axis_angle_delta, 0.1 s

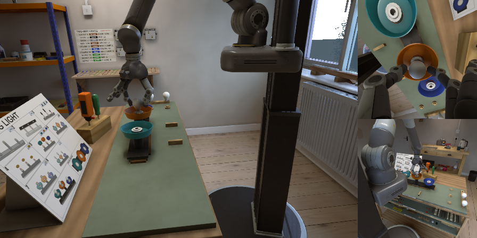R 516 164 188, 0 0 -100, 99 -16 0, 50, tips 0 -38 176, 30 123 159, 0 35 178, -30 125 157. Base. Camera 123 1091 476, 21 -91 -35, -98 -21 -3

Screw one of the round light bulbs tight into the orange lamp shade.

position: 0.0 0.0 0.0; rotation: 0.00 0.00 1.00 27.5; gripper: 5.0; thumb: 0.0 0.0 0.0; index: 0.0 0.2 -0.1; middle: 0.0 -0.1 0.0; ring: 0.0 0.0 0.0
base: 0.0 0.0 0.0
